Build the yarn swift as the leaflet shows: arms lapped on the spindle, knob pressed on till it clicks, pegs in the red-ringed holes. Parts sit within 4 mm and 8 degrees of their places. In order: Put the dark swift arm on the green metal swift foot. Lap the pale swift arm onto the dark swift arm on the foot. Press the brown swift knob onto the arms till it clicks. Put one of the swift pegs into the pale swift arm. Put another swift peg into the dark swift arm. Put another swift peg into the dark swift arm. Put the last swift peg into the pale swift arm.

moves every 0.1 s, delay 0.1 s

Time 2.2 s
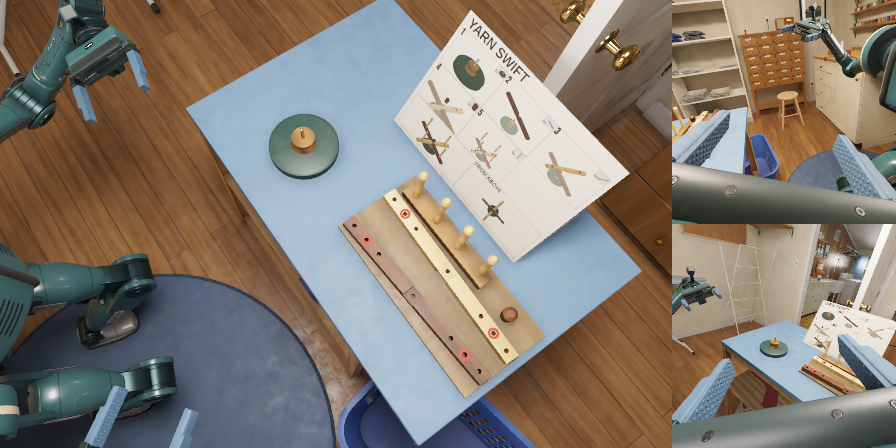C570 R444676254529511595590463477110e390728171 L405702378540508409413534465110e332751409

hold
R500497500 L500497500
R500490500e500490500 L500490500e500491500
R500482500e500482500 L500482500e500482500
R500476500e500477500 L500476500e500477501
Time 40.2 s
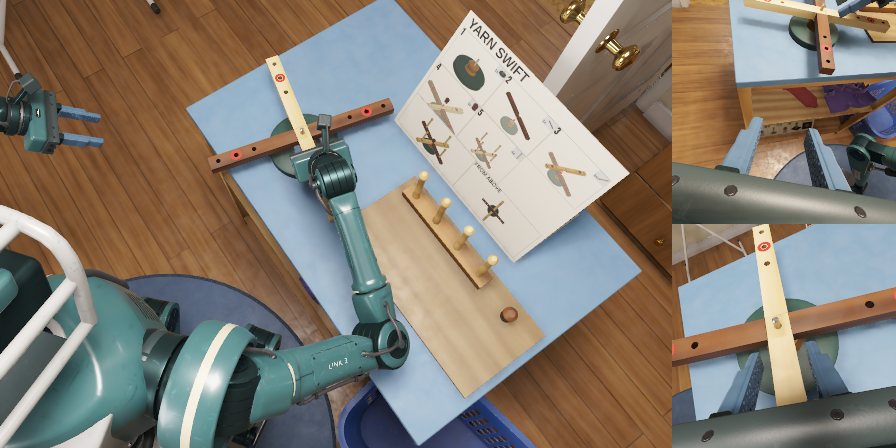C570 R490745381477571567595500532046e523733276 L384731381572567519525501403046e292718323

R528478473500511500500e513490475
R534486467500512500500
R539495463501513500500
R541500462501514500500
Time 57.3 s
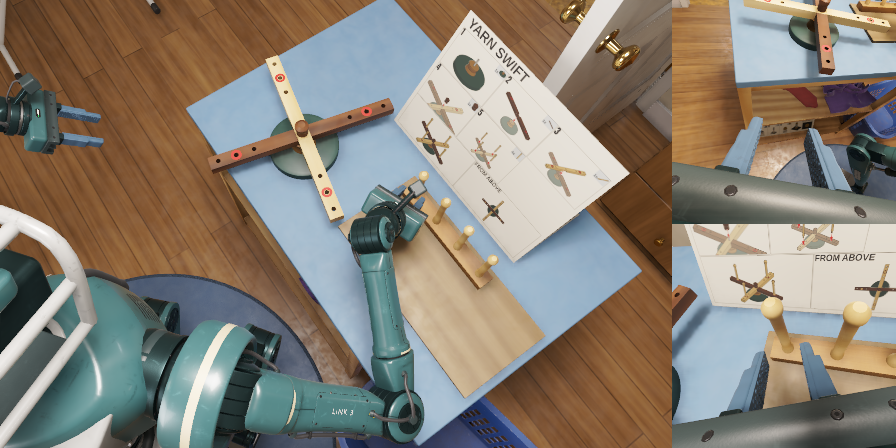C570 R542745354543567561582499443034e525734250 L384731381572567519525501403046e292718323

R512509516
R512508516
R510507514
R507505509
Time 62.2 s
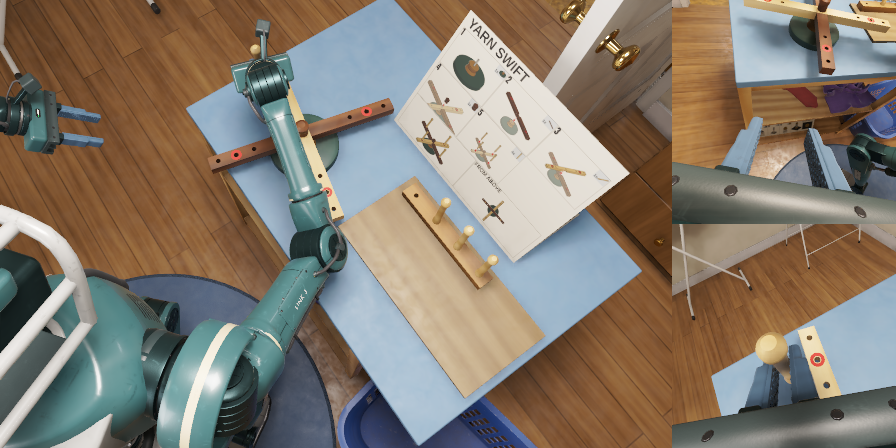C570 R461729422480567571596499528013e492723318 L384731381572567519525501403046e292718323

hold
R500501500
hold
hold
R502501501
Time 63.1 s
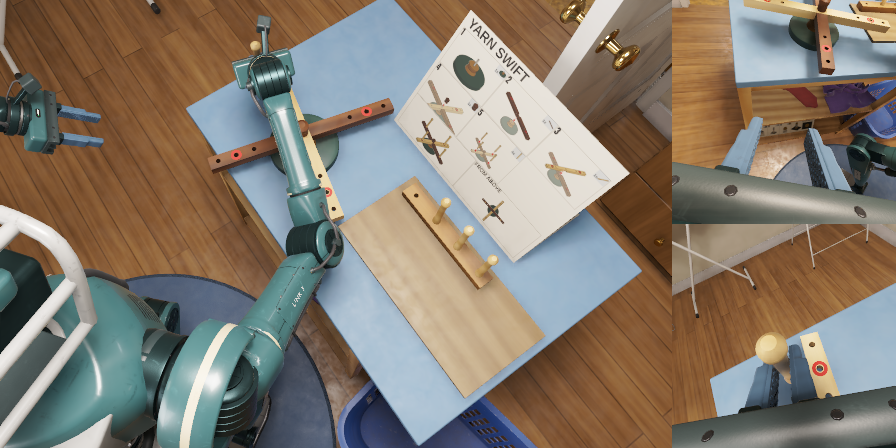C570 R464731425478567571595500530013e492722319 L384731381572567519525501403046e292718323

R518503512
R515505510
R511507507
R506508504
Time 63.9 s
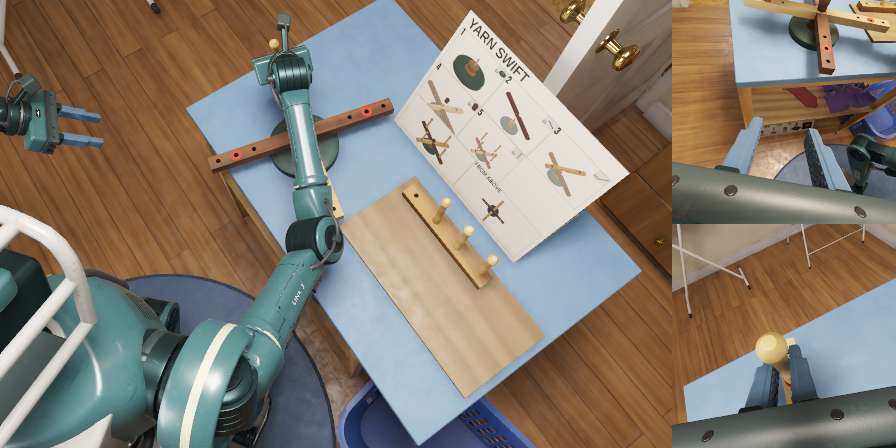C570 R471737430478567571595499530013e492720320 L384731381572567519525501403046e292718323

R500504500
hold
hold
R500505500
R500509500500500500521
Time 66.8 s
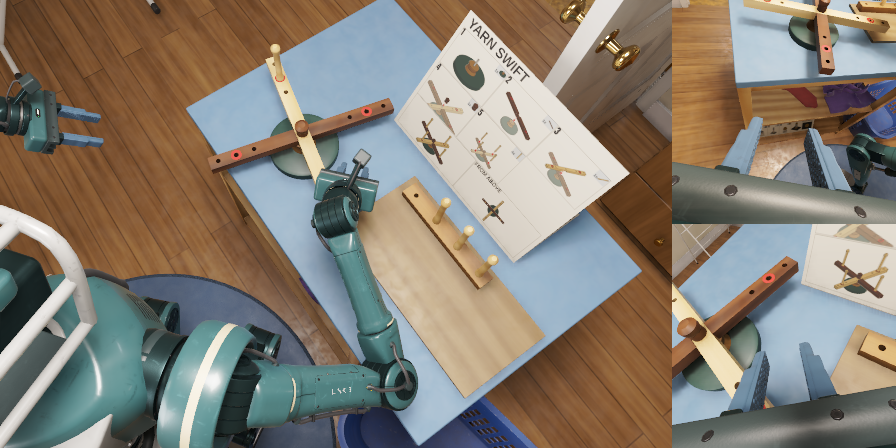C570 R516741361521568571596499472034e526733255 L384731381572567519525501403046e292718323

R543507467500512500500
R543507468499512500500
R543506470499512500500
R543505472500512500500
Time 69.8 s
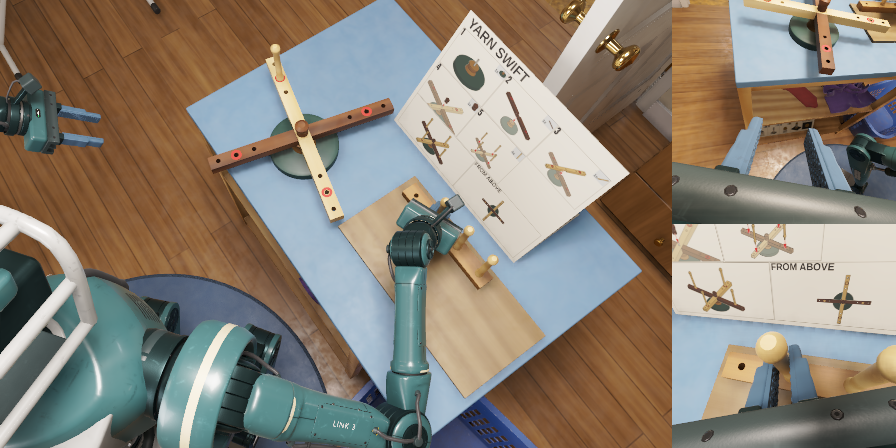C570 R557750348543568560582499443012e527729241 L384731381572567519525501403046e292718323

R500497500
R500494500
R500489500
R500484500
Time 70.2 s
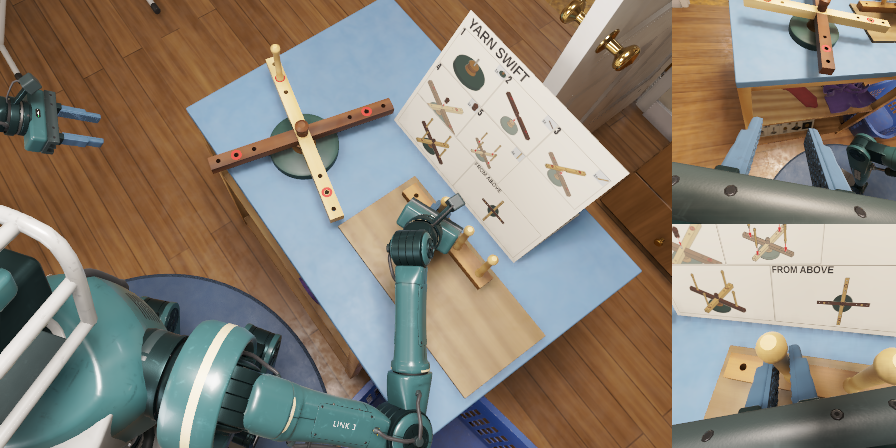C570 R557746348543567560582499443013e528728241 L384731381572567519525501403046e292718323

R500479500
R500478500
R500482500
R501488500
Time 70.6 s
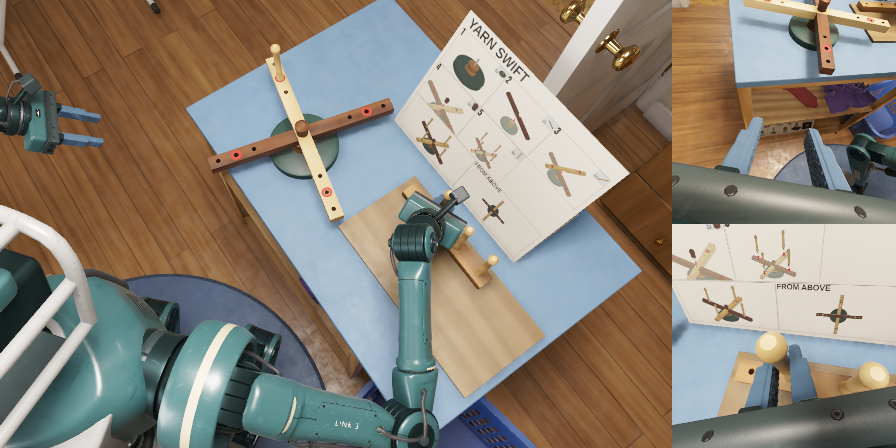C570 R557739348543567560582499443013e530724243 L384731381572567519525501403046e292718323

R500494500
hold
hold
hold
R496497501500498500500
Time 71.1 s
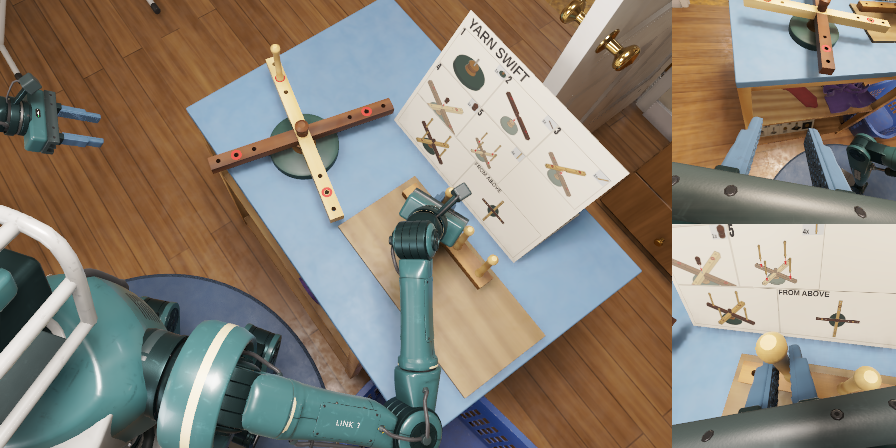C570 R557737348543568560582499443013e531724243 L384731381572567519525501403046e292718323

R489494503500496500500
R479492506500492500500
R469491508500488500500
R459491510500484500500
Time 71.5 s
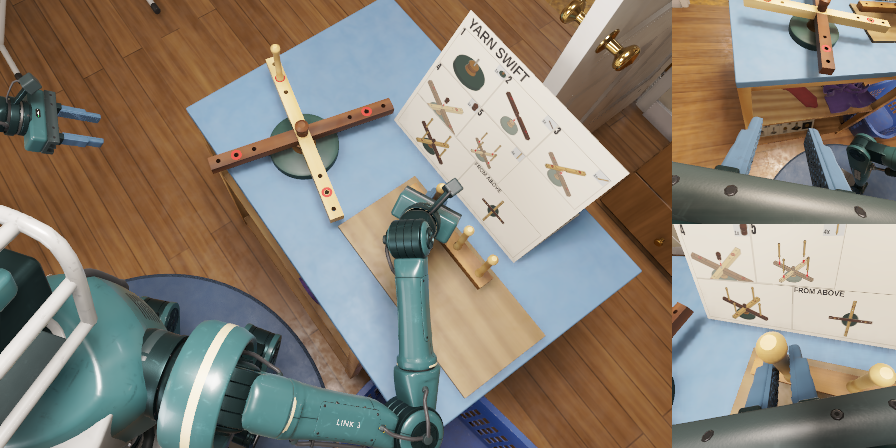C570 R549734350536568564588499452013e531723243 L384731381572567519525501403046e292718323

R452492511500482501500
R449494512500482501500
R448495512500482500500
R448496512500482500500
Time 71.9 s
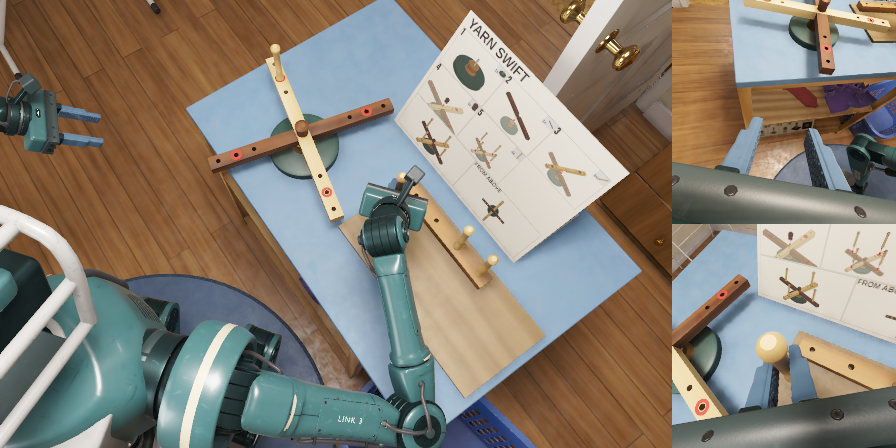C570 R527731354518568571597499477013e532722247 L384731381572567519525501403046e292718323

R448497511500482501500
R448498511500481501500
R448498511501481500500
R448498511501482500500
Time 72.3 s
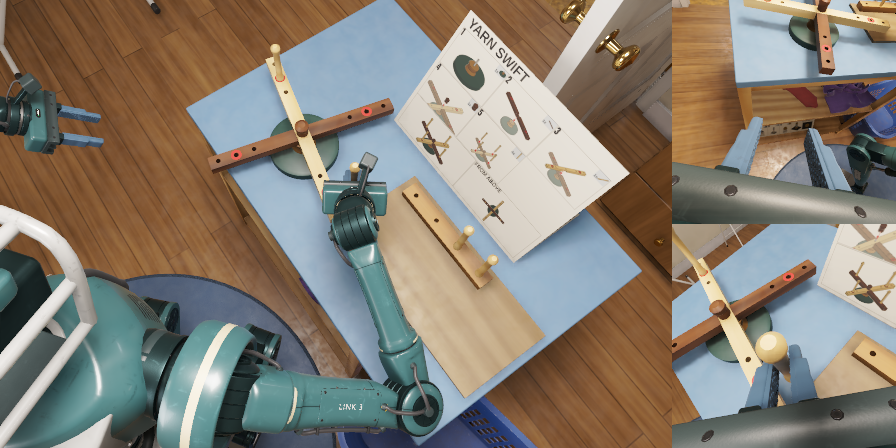C570 R505731358498568573600499503013e531725255 L384731381572567519525501403046e292718323

R448498510500482501500
R447498510500482501500
R448499510500482500500
R448499510500482500500
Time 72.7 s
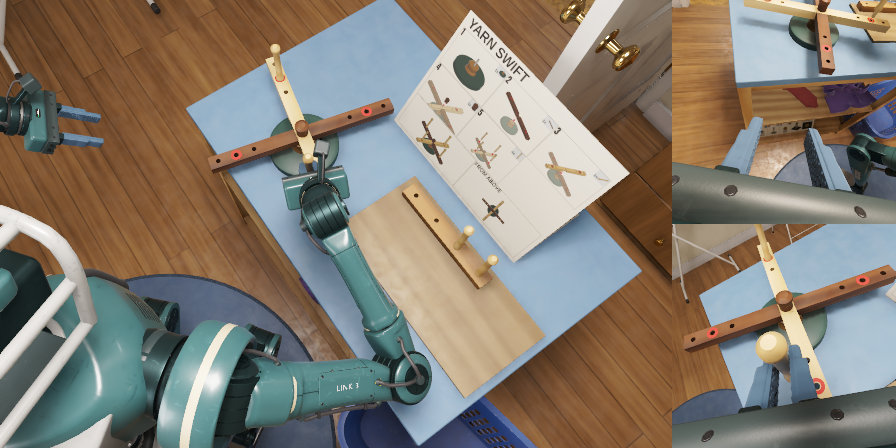C570 R483730362479568570596499529013e527730267 L384731381571567519525501403046e292718323

R449499509500482501500
R449499509500482501500
R449500509500482500500
R451500508501482500500
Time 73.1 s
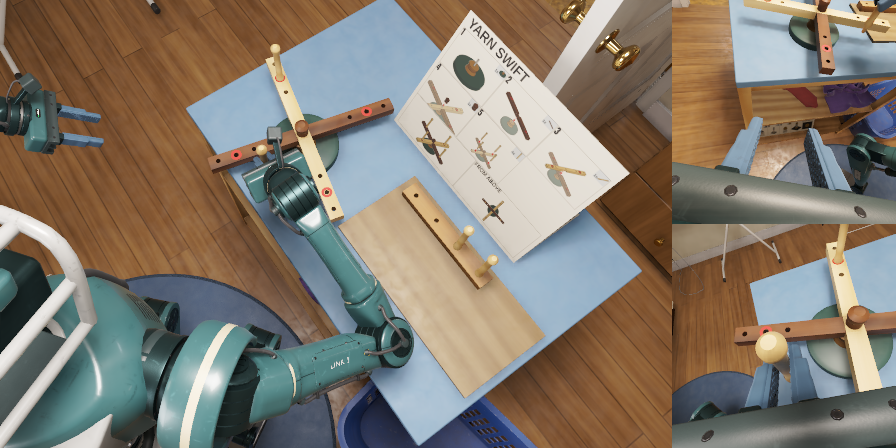C570 R458730367459568560583500556013e520733282 L384731381571567519525501403046e292718323

R454499507501483501500e479507529
R461499506500486501500
R469500505500489500500
R480500503500493500500
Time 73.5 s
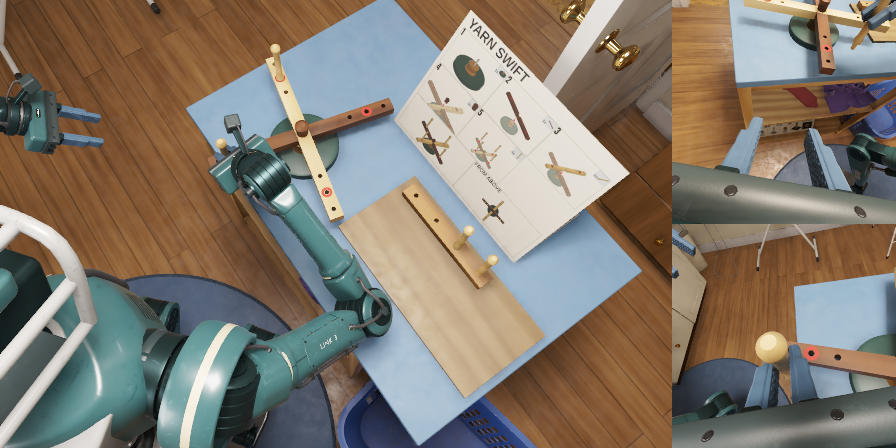C570 R444730369449568552571500570013e513735293 L384731381572567519525501403046e292718323

R489499502500496500500
R496499501
R499500500
hold
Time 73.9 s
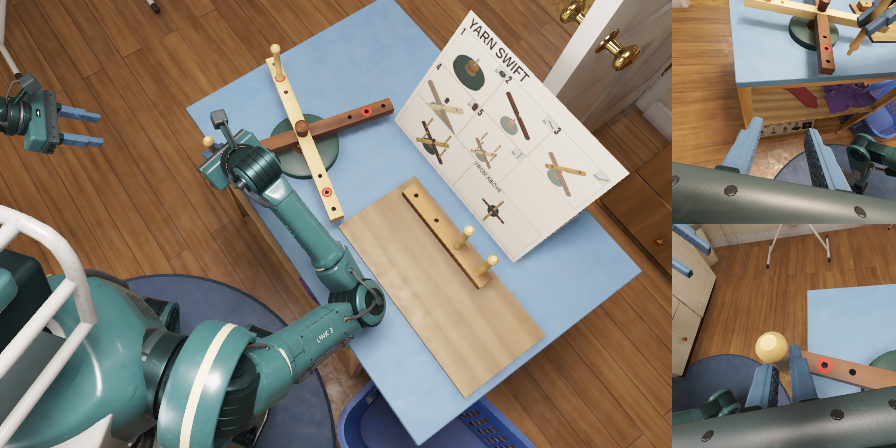C570 R441730369447568550569500573013e511734295 L384731381572567519525501403046e292718323

hold
R502501503
R503501506
R505501510
R508502514
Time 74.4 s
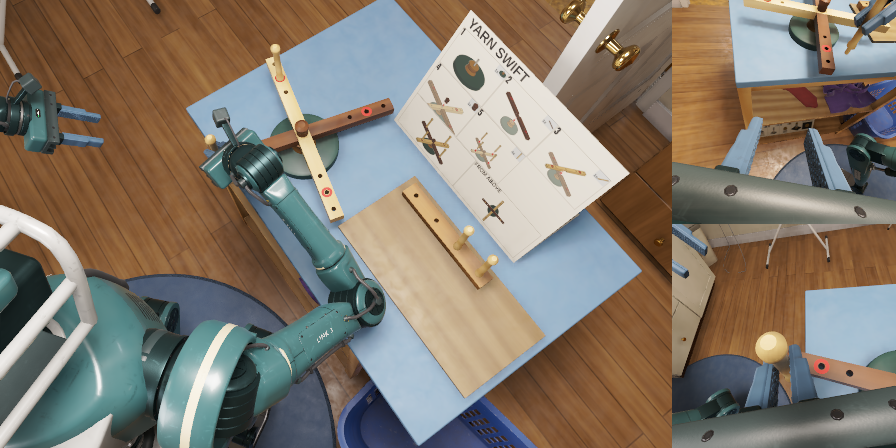C570 R442731372447568550569500573013e511734295 L384731381572567519525501403046e292718323

R510503517
R510504519
R508506516
R505508511501500500500
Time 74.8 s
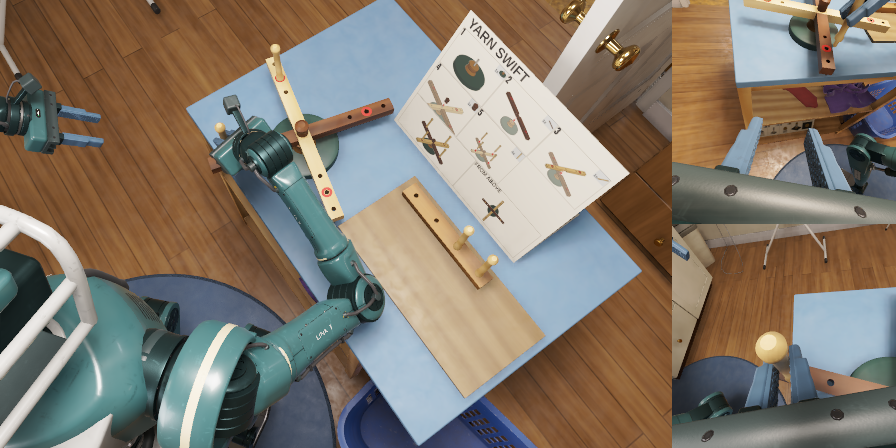C570 R446732379447568550569500573013e510733297 L384731381572567519525501403046e292718323

R503509506
R501509503
R501509501
R500508500
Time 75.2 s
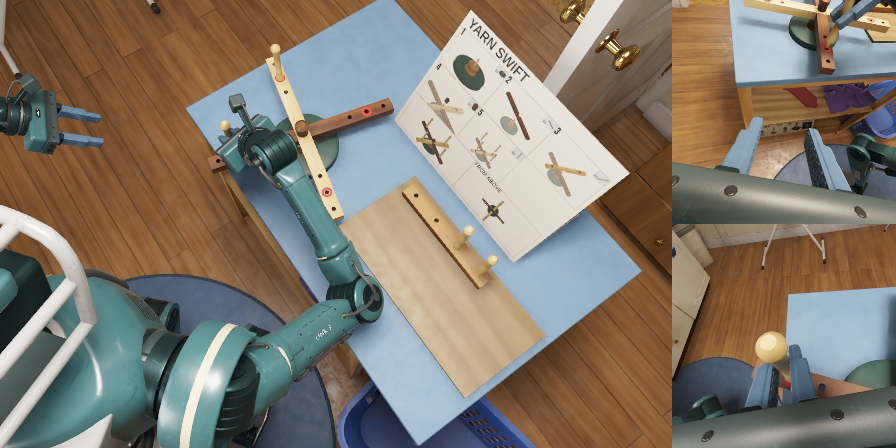C570 R447736381447568551569500573013e510734296 L384731381572567519525501403046e292718323

R500506500
R500504500
hold
hold
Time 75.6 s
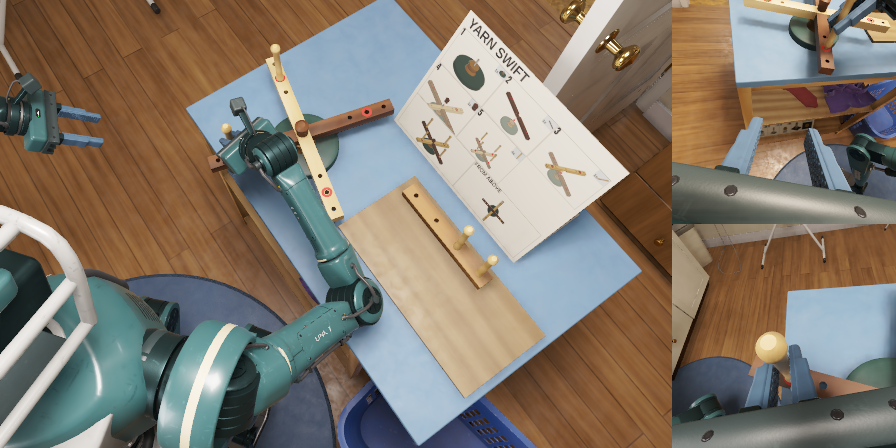C570 R447738381447568551569500573013e510735295 L384731381572567519525501403046e292718323

hold
R500504500
R500508500500500500521
R500507500
hold
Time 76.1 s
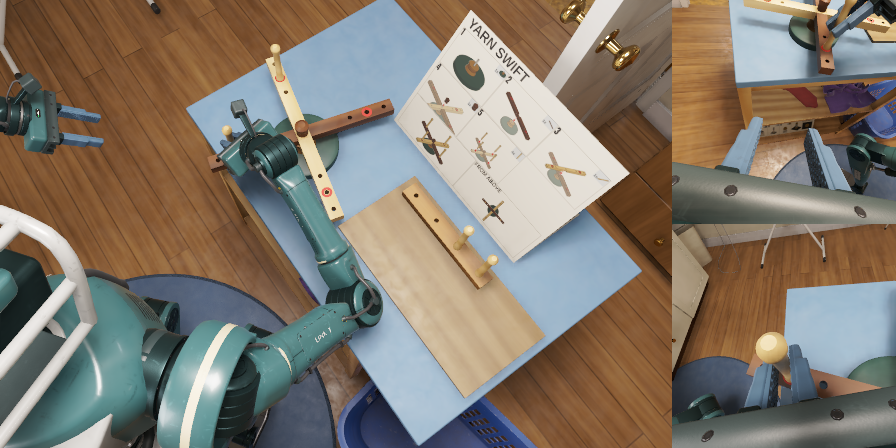C570 R447740381447568551569500573022e510736294 L384731381572567519525501403046e292718323

hold
hold
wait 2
R503499498
R506498494
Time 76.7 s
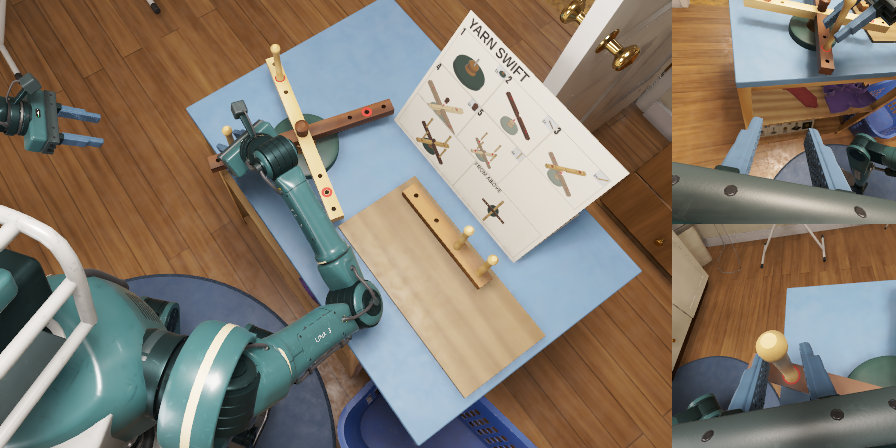C570 R447740381447568551569500573034e510736294 L384731381572567519525501403046e292718323

R512496489500501500500
R518495485500503500500
R526495481500506500500
R534496478499509500500
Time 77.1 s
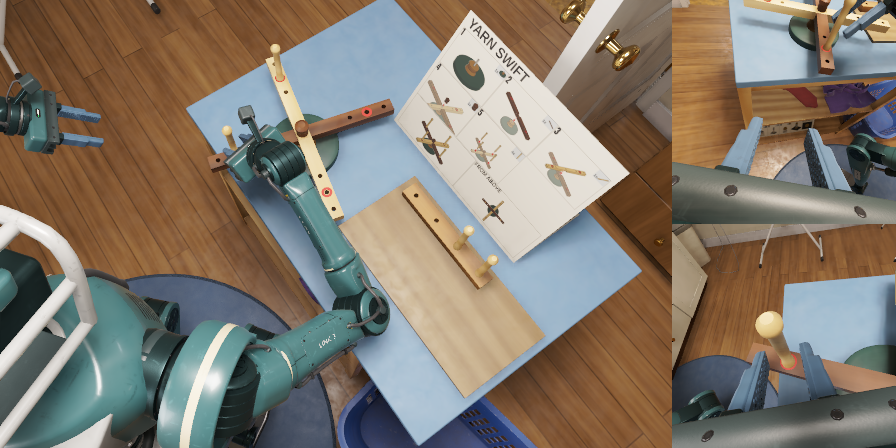C570 R453738375448568553571499570034e516735287 L384731381572567519525501403046e292718323

R541498477499513500500e520497462
R544501477500517500500
R546503477500518500500
R548503477500518500500
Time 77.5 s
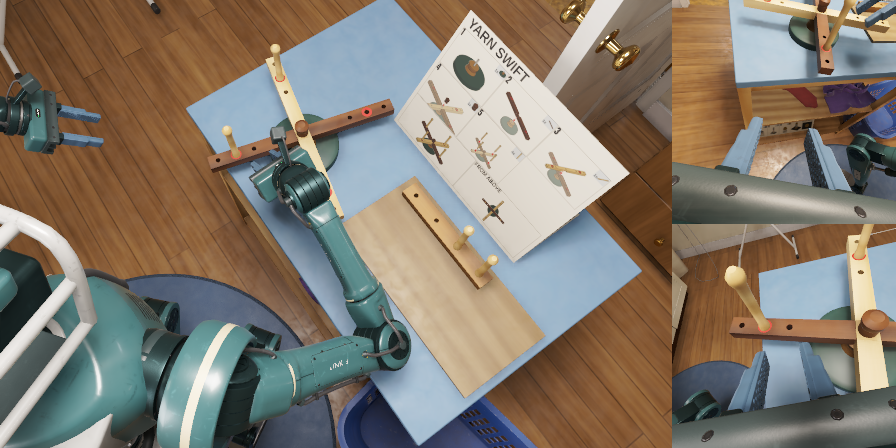C570 R471738366460568562584500554034e525733269 L384731381572567519525501403046e292718323

R548504478499519500500
R548505477499519500500
R548505477500519500500
R549505477500518500500
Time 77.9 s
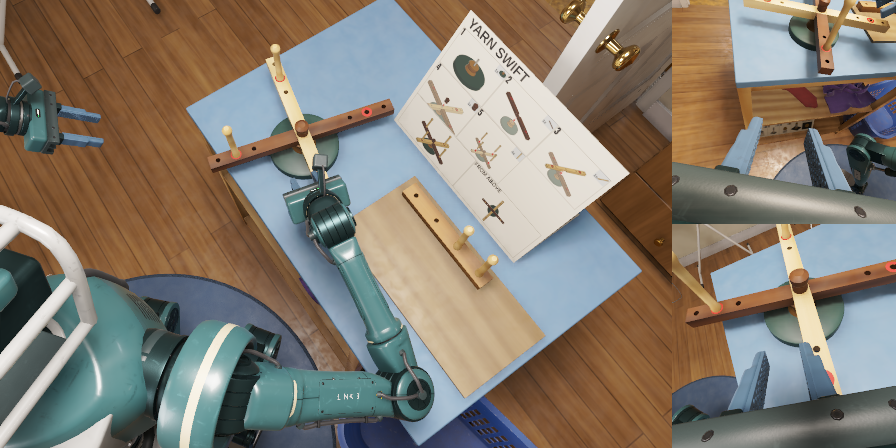C570 R492739356478568570596500529034e531724249 L384731381572567519525501403046e292718323

R549505478500518500500e503480460
R549506478499519500500e497490464
R549507477499519500500e490502469
R550506477499519499500e486509472
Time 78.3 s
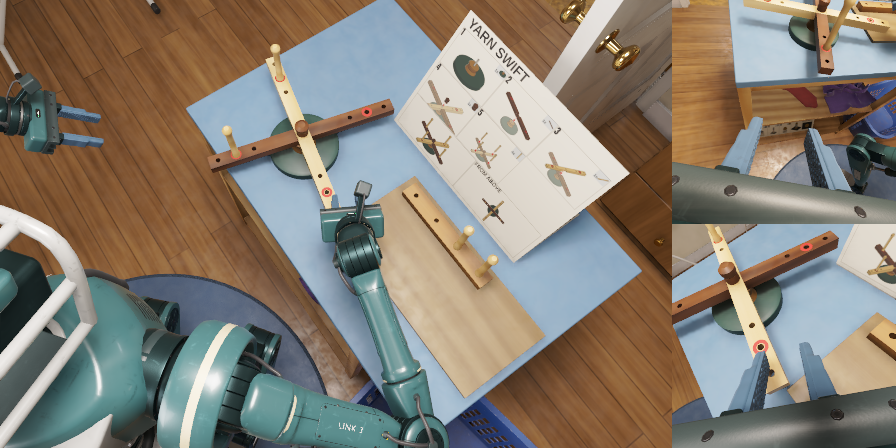C570 R512741347497568573600500503034e531719233 L384731381572567519525501403046e292718323

R550506476499519499500
R550506476500519500500
R550507476500520500500
R550506475499520500500
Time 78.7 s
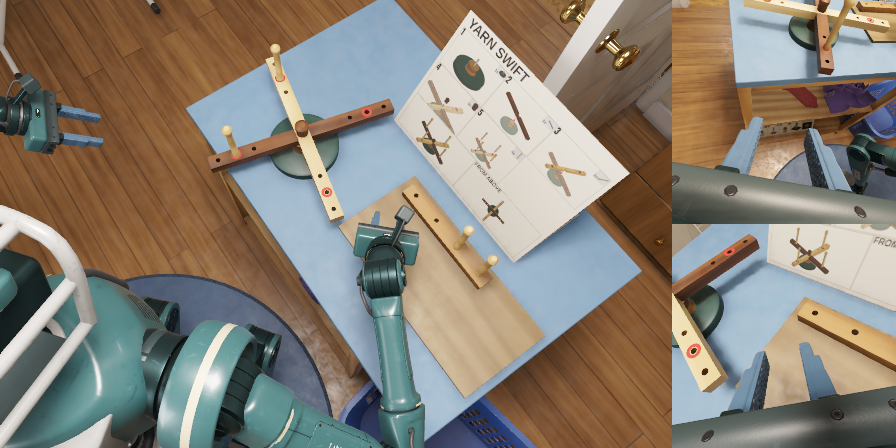C570 R533743338517567572597500477034e523725224 L384731381572567519525501403046e292718323

R548505475499519500500
R545504477499517500500
R539503480499515500500e495503496
R530502484500512500500e497501496
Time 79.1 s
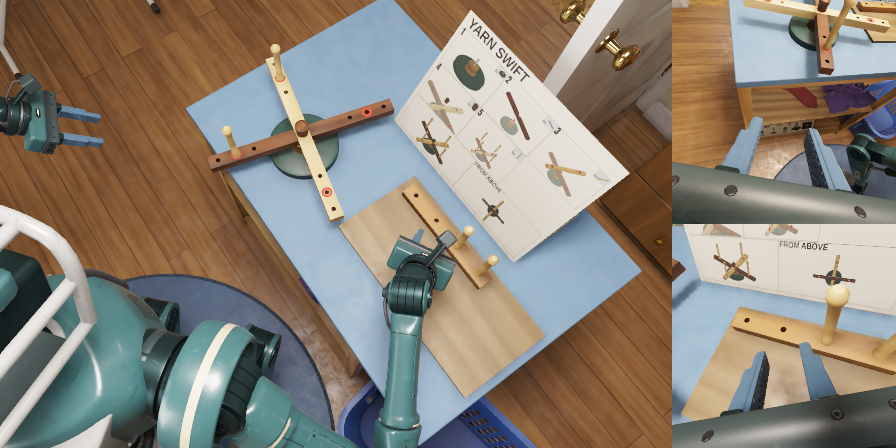C570 R554744328536568564587500450034e520728221 L384731381572567519525501403046e292718323

R519501489500508500500
R511501494500504500500
R505500498500502499500
hold
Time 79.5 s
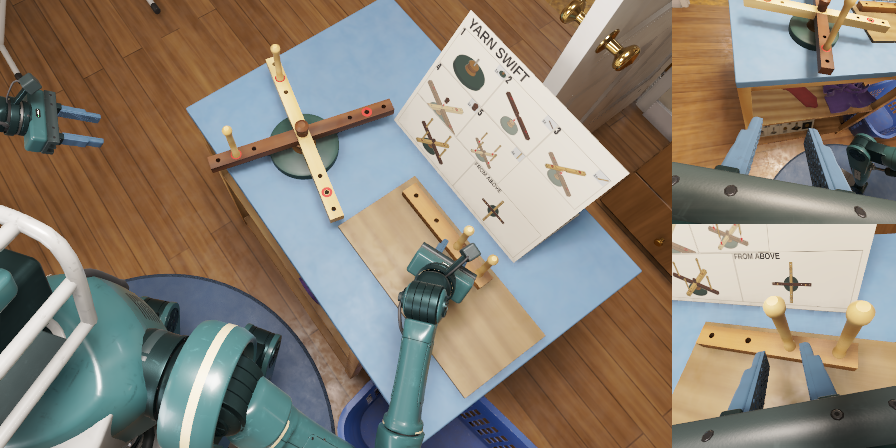C570 R560745324542568561583500444034e519729221 L384731381572567519525501403046e292718323

hold
R502502504
R505504508
R509506513
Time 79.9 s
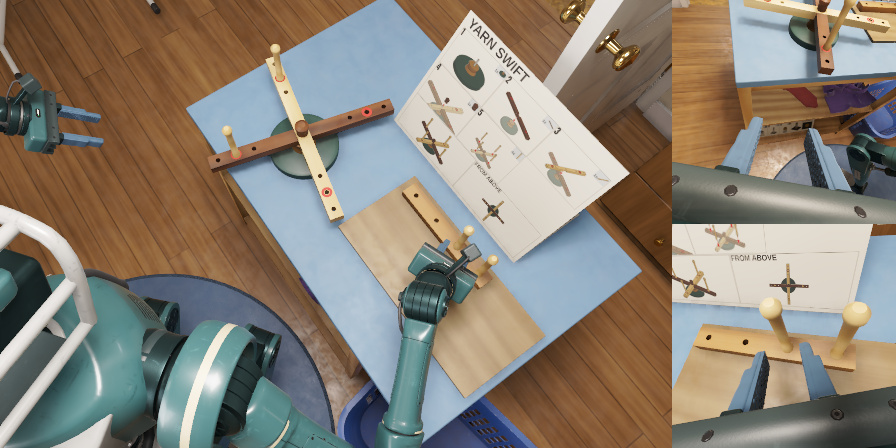C570 R561745326542568561582500443034e520729222 L384731381572567519525501403046e292718323

R511508516
R512508516
R510507514
R506505509
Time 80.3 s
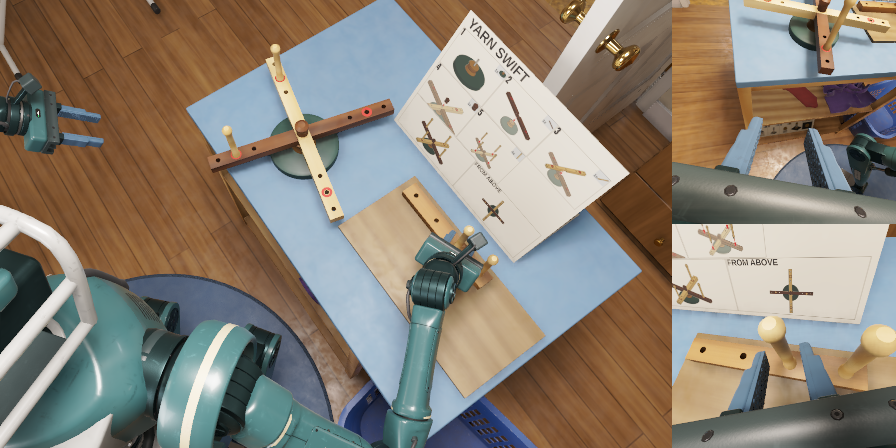C570 R566748332542568560582499443034e524727228 L384731381572567519525501403046e292718323

R503503505
hold
hold
R500500500
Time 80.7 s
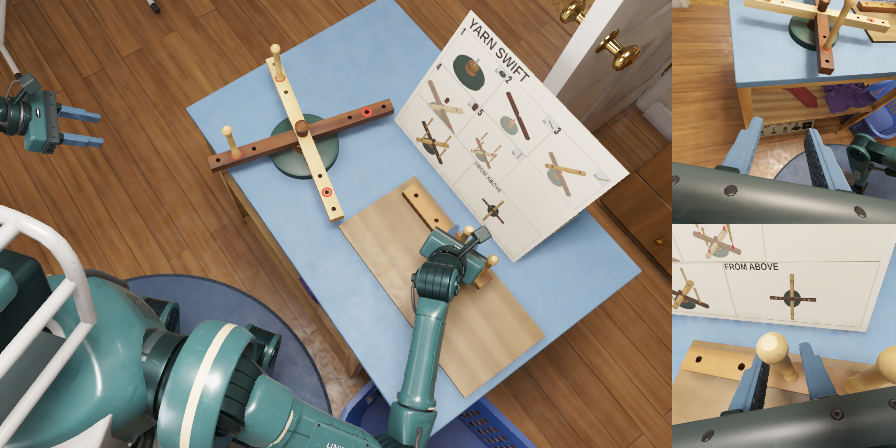C570 R567749334542568560582499443034e525727229 L384731381572567519525501403046e292718323

R500500500500500501466
hold
hold
hold
hold
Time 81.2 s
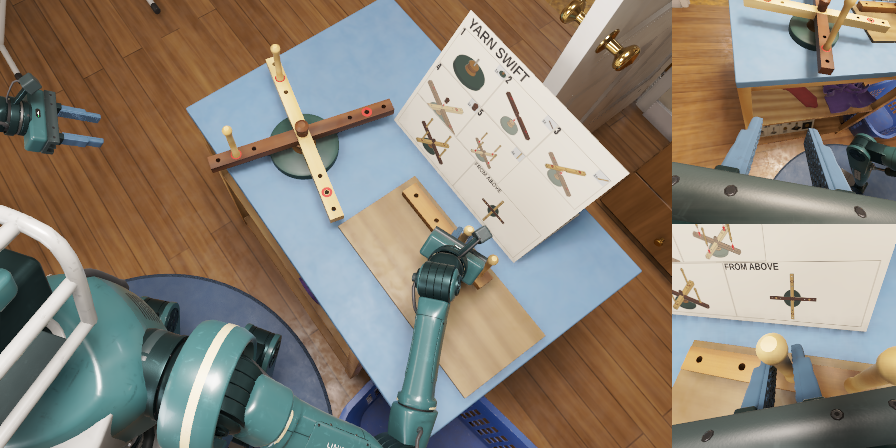C570 R567749334542568560582500443013e525727229 L384731381572567519525501403046e292718323

hold
R500499500
R500497500
R500492500
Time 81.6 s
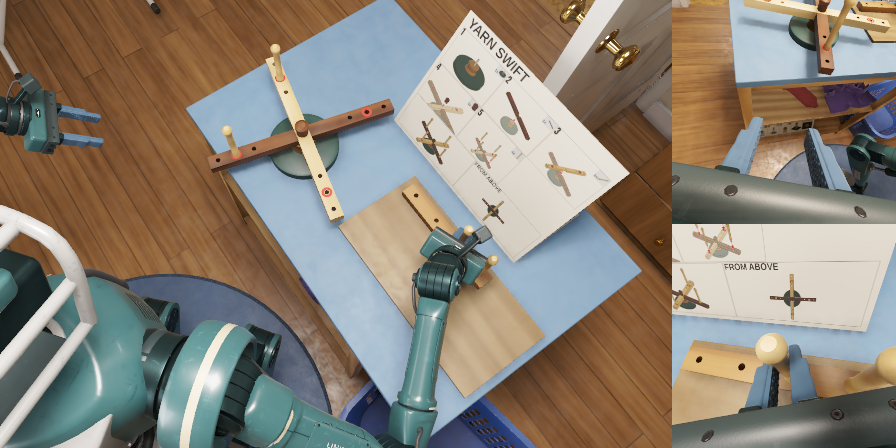C570 R567749334542568560582500443013e525726229 L384731381572567519525501403046e292718323

R500486500
R500481500
R500478500
R500479500
